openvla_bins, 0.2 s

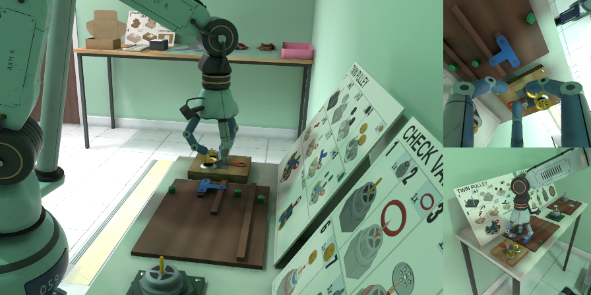R -13 15 924, -2 94 35, -36 -33 87, 33, tips 0 -25 132, 21 12 133, -21 12 132. Base. Camera 397, 3 -94 -34

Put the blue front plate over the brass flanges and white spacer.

117 141 103 127 127 127 59 128 128 128 128 128 128 128 128 128 128 128 128
